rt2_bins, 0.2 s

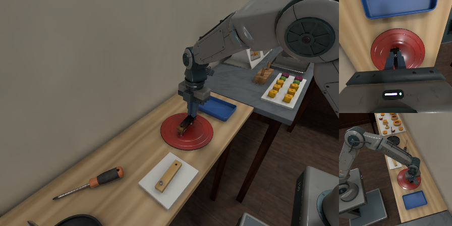R 576 -108 63, 0 0 -100, -99 13 0, 10. Base. Camera 340 392 507, 44 -64 -63, -83 -55 -2

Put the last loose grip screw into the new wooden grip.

0 128 129 127 128 128 171 255 128 128 128
